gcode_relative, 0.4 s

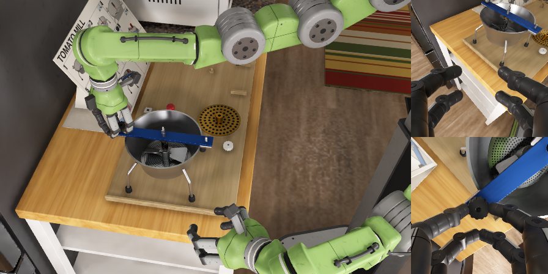R 709 -173 177, 0 0 -100, -52 86 0, 21, tips 18 -19 147, 18 18 146, -18 5 142, -18 -6 143. L 535 168 221, 38 -72 -58, -88 -47 0, 44, tips 18 30 146, 18 -30 146, -18 -30 146, -18 30 146. Base. Camera 629 595 1003, -12 -64 -76, -98 19 0

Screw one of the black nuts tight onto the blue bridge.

T1 G91 G1 X1.0 Y-13.9 Z-0.2 A0.0 B0.1 C-46.5 S6.3
T2 G91 G1 X0.0 Y-0.3 Z0.1 A0.0 B0.0 C0.0 S44.5
